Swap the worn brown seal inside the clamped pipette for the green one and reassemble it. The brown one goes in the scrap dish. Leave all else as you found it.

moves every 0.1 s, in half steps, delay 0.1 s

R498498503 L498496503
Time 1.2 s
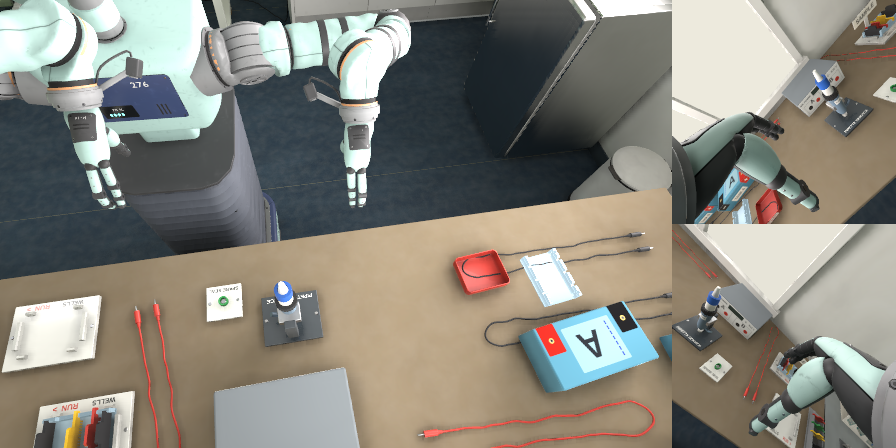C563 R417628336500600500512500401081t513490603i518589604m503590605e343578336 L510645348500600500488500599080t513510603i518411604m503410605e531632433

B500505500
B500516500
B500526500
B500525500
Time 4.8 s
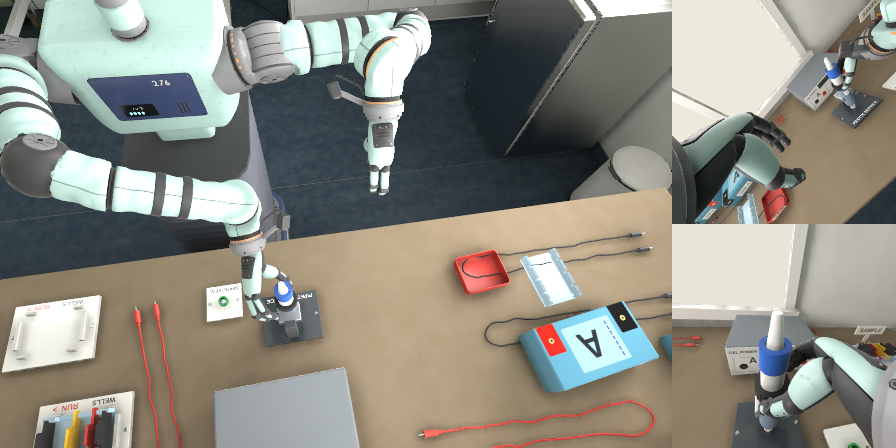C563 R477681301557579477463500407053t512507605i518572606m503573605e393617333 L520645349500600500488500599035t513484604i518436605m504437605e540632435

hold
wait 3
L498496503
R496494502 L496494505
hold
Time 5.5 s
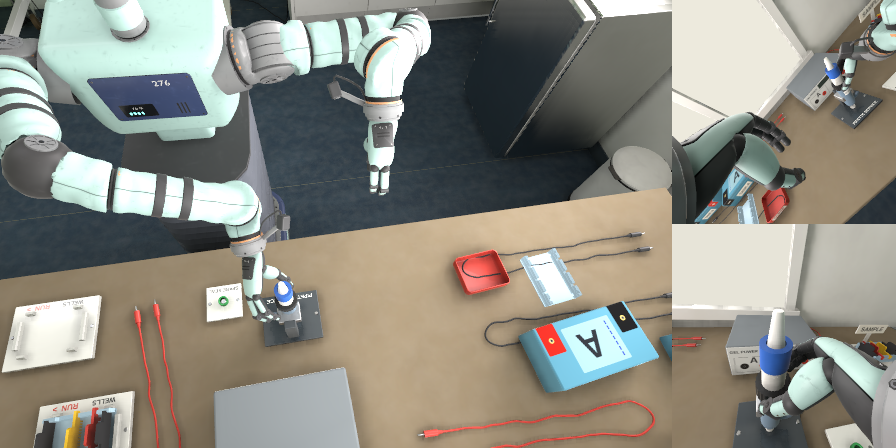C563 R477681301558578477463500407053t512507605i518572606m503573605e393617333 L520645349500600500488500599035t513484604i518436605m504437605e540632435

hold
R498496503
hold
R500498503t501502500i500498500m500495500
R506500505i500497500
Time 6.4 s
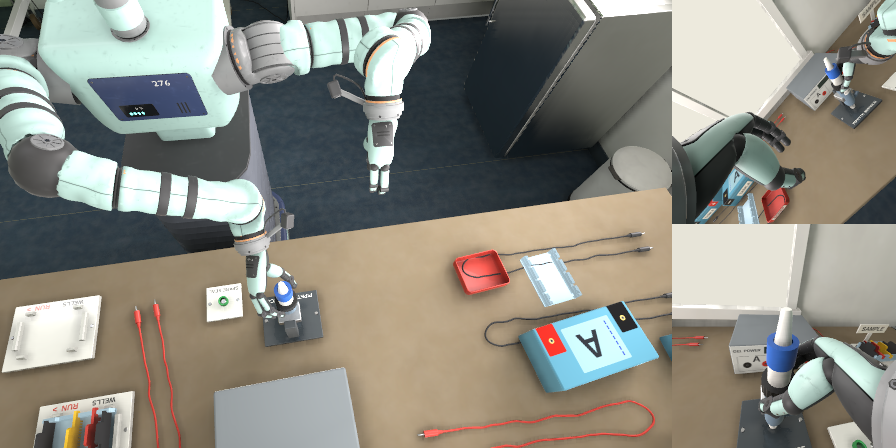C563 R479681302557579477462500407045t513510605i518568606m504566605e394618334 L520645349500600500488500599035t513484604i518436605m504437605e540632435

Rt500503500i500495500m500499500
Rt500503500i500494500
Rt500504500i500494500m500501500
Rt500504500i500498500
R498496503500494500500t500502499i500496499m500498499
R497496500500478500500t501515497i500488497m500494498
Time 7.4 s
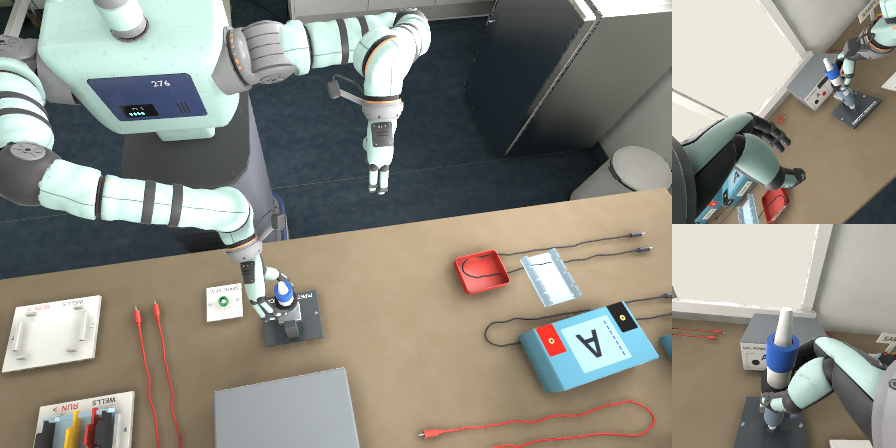C563 R479681302561579491486500401036t515515605i517562605m503563604e386619329 L519645349500600500488500599035t513484604i518436605m504437605e540632435

R497496500500460500500t500532489
R499496502501460498500
R500496500501460498500
R498496499500460500500
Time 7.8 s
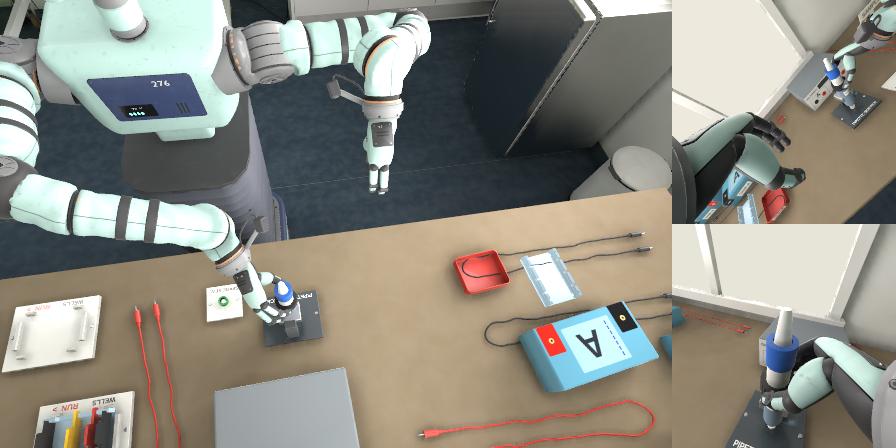C563 R479681302560579510516500401035t514515605i518563605m503563605e378621325 L520645349500600500488500599035t513484604i518436605m504437605e540632435

R497496500498468499500t501529491i499477493
R497496500500484497500t501528492i499478494
Rt501529491i499477493
Rt501531490i499476493m500489497
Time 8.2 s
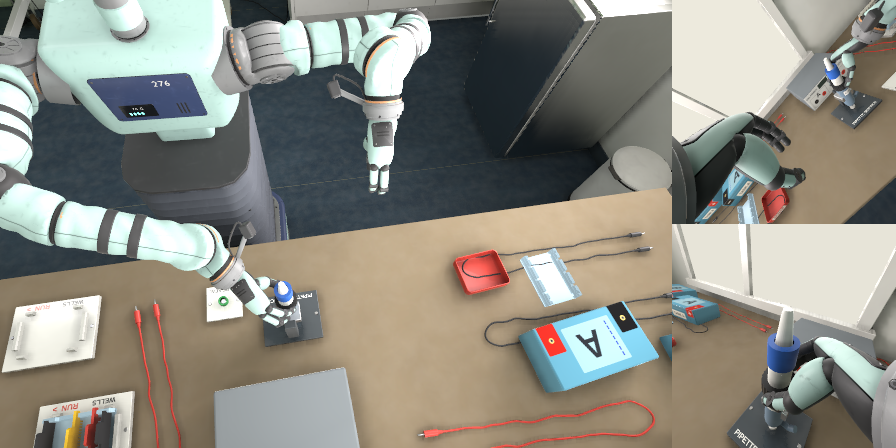C563 R479681302558579521534500406035t513515604i519562606m503564605e376622324 L520645349500600500488500599035t513484604i518436605m504437605e540632435

R496496502500500500500
Rt502531490
hold
Rt501519495i498486496m500493498
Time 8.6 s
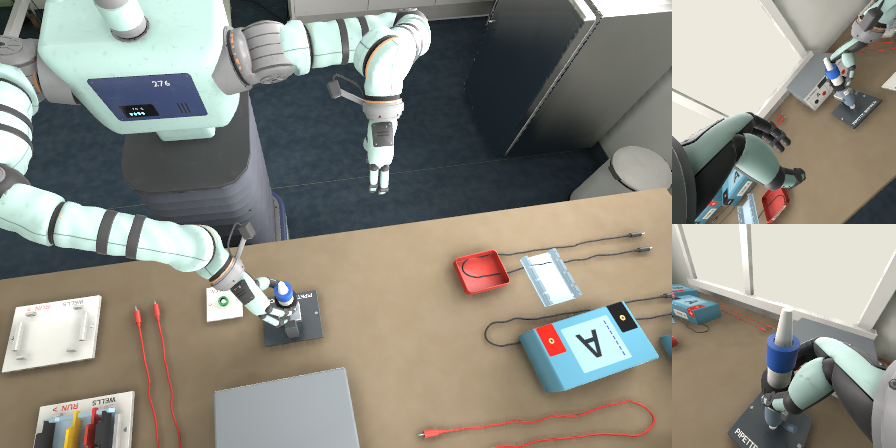C563 R479681302558579521534500406035t512515604i520562606m503564605e376621324 L520645349500600500488500599035t513484604i518436605m504437605e540632435

R496496502500500497500t500503500i499498500m500499500
R496496502501500496500t500499500i500501500m500501500
R496498502502500494500t500499500i501501500m500502500
R496498502502500494500t500499500i501502500m500502500
R493498500502500491500t500498500i500502500m500502500
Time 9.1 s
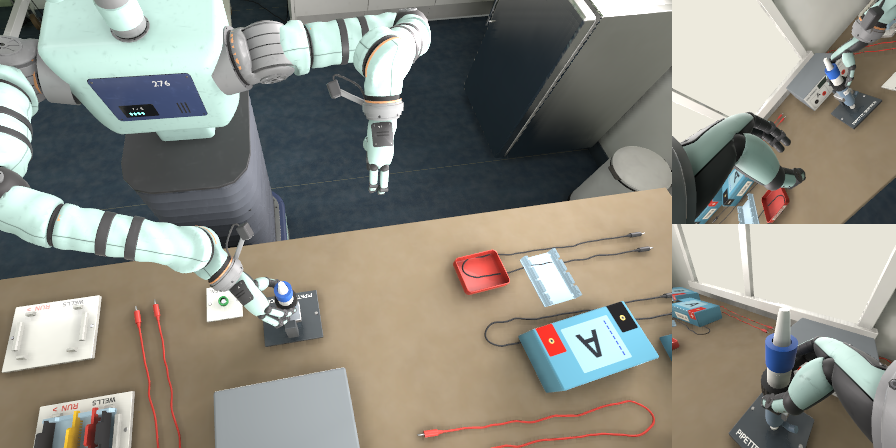C563 R479681302560577522534501406040t513513604i520564606m503566605e374623323 L520645349500600500488500599035t513484604i518436605m504437605e540632435

R485498496501500488500t500494500i499506500m500506500
R471498488504500488500i499505500m500504500
R463498492504500488500t500498500i499503499m500502500
R465498509t500501500i499500499m500499500
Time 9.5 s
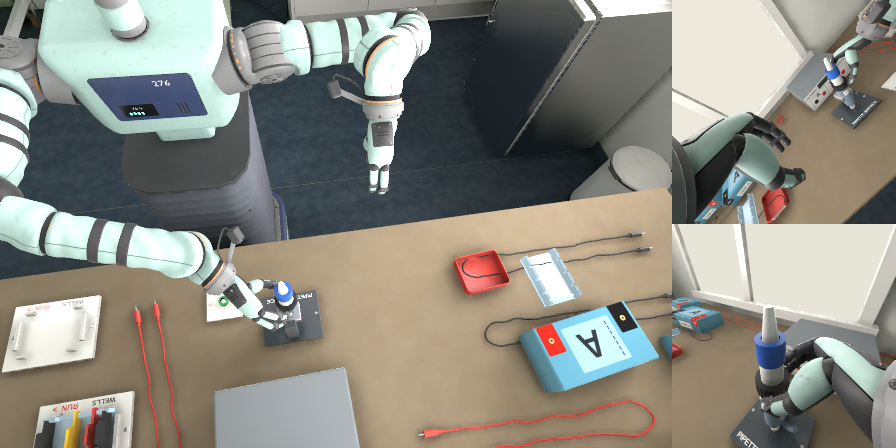C563 R475681300566571524534500406049t512508605i519569606m503570605e366628321 L520645349500600500488500599035t513484604i518436605m504437605e540632435

R489496527
R536496535
R564498522
R556498493i500494501
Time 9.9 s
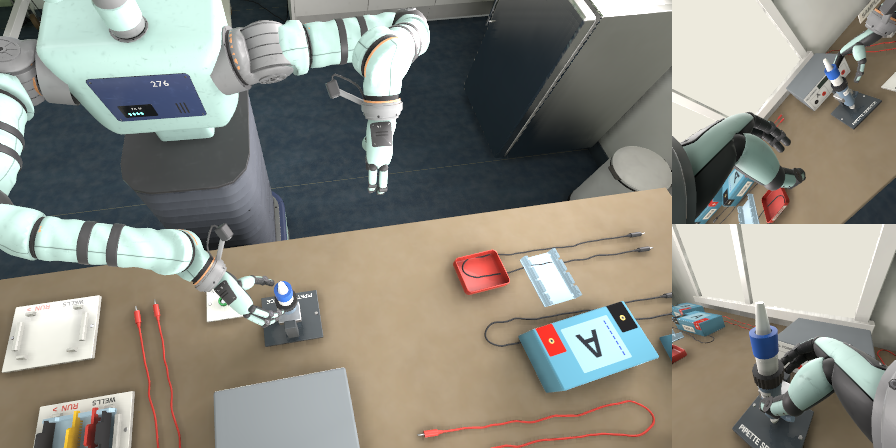C563 R477681304568570524533500406051t513509605i518574605m503572605e371630322 L519644349500600500488500599035t513484604i518436605m504437605e540632435

R516498467m501496500
R458494460
R427494477501500498500m500499500
R439496511t499506500
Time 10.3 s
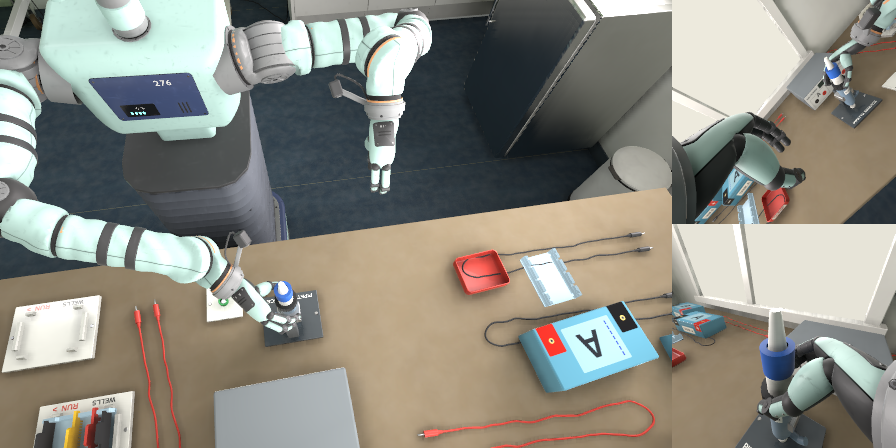C563 R477681298567570524534500406051t513505605i518568606m504569605e367629321 L520645350500600500488500599035t513484604i518436605m504437605e540632435

R483498542
R540496546
R568496527
R556496495i501495500
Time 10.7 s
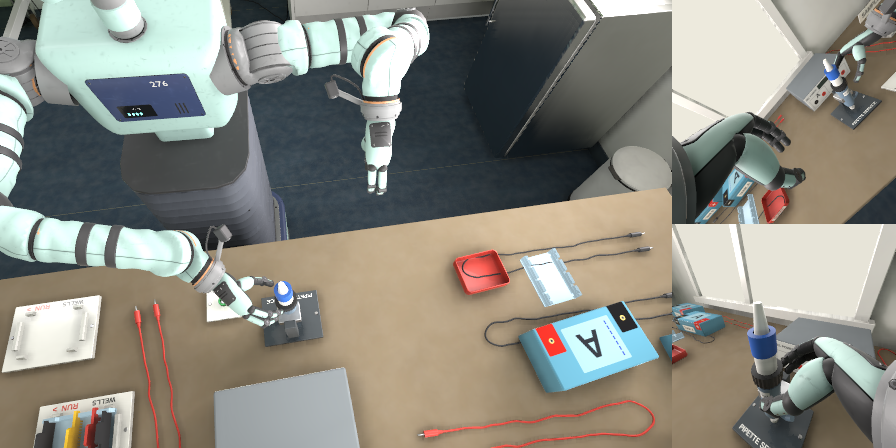C563 R477681303568569524533500406050t513510605i517574606m503572606e371630322 L519645349500600500488500599035t513484604i518436605m504437605e540632435

R514496468i501495499
R456494459i500499500e473488492
R427496477e444488485
R440496509i500501500e447500487
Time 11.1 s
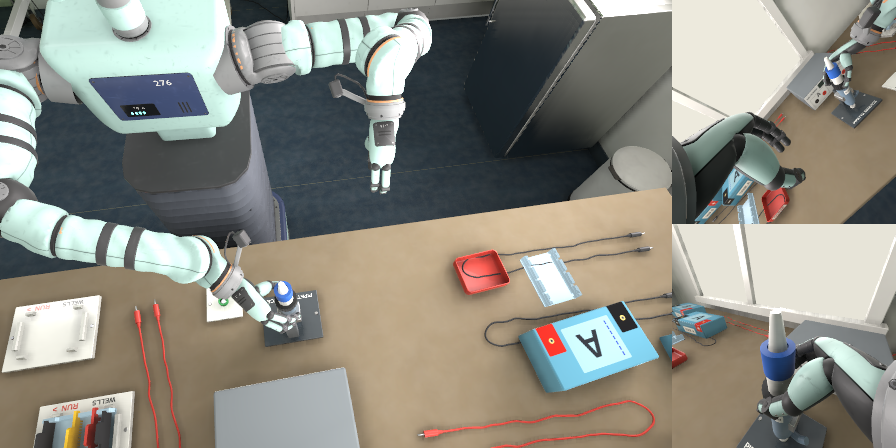C563 R477681298567570525534500406051t514505605i518568605m503569605e367629321 L520645350500600500488500599035t513484604i518436605m504437605e540632435

R482498539
R539496545
R568496527
R555496494
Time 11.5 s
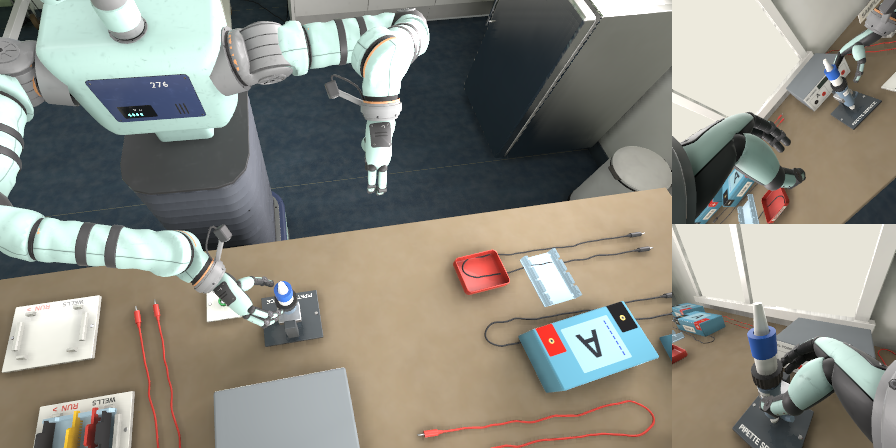C563 R477681303568569524533500406050t513510605i517573605m503571606e371630322 L519645349500600500488500599035t513484604i518436605m504437605e540632435

R514496468i500496500
R456494459i500499500
R427496477
R439496511
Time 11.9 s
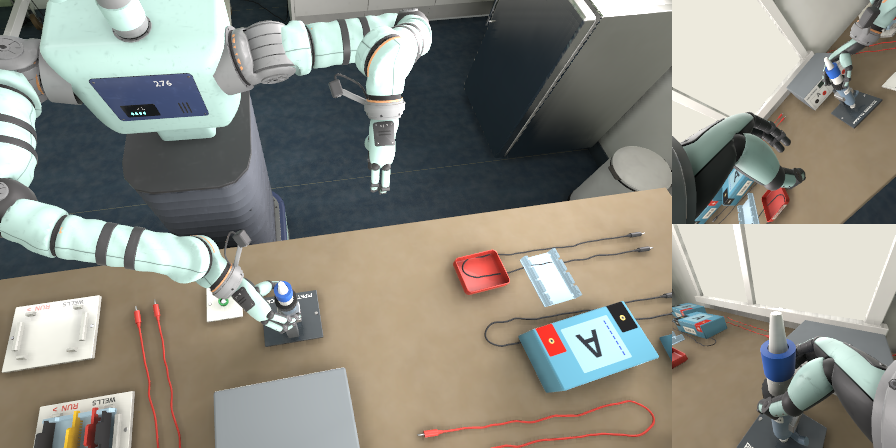C563 R477680298567570525534500406052t514504605i518568605m503569605e367629321 L520645350500600500488500599035t513484604i518436605m504437605e540632435

R482498539
R540498546
R568496527
R555496494
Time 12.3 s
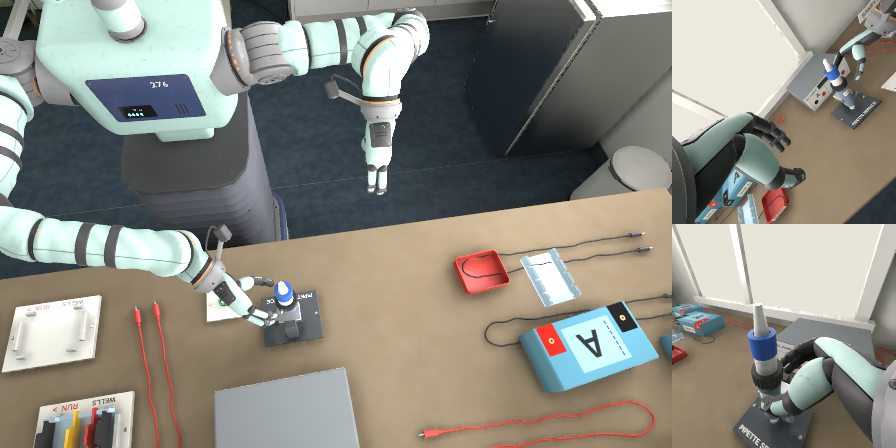C563 R477680303568569524533500406051t513510605i517574605m503572606e370631322 L519645349500600500488500599035t513484604i518436605m504437605e540632435

R514496468i500496500
R456494459i500499500
R427496477
R439496511
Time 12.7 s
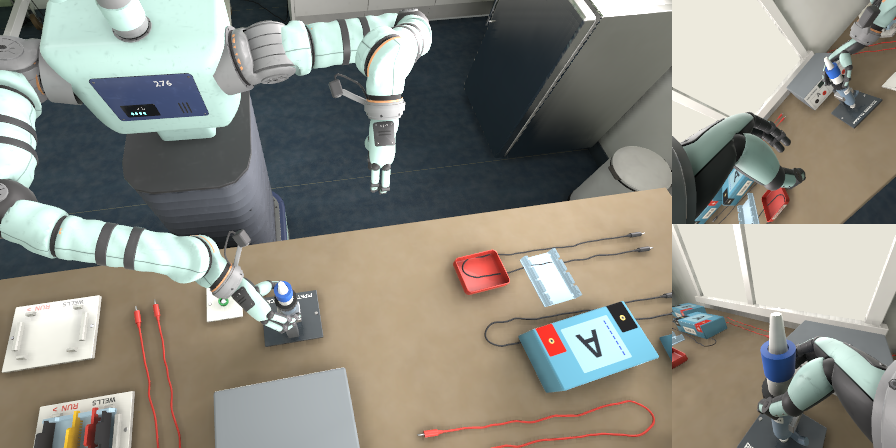C563 R477680298567570525534500406051t514505605i518568605m503569605e366630321 L520645350500600500488500599035t513484604i518436605m504437605e540632435

R484498541
R540496546
R568496527
R555498494
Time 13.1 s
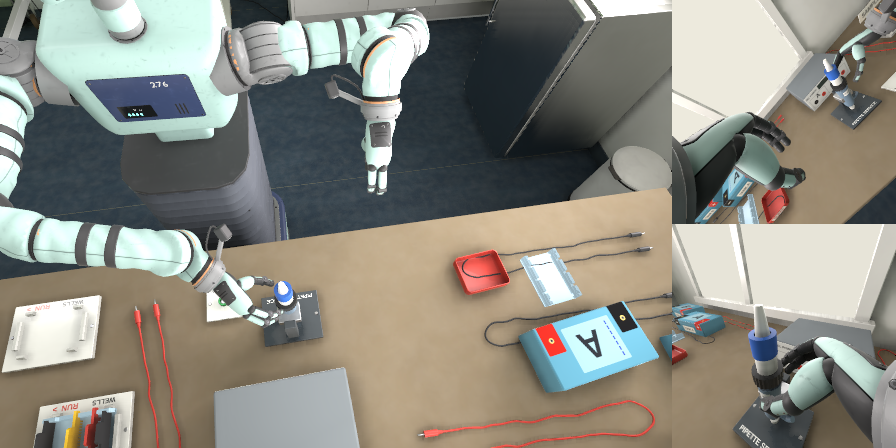C563 R477680303568569524533500406050t513510605i517574605m503572606e370631322 L519645349500600500488500599035t513484604i518436605m504437605e540632435

R513496467i500495500
R456494459i500499500e470488492
R432496468t499501500e447488487
R450496479t498507500
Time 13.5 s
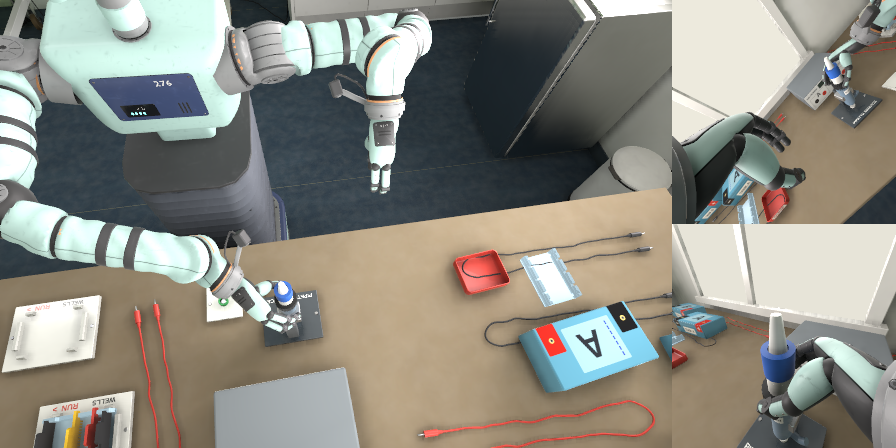C563 R477680298567570525534500406052t514504605i518568605m503569605e367629321 L520645350500600500488500599035t513484604i518436605m504437605e540632435

R482498494
Rt500502500
hold
hold
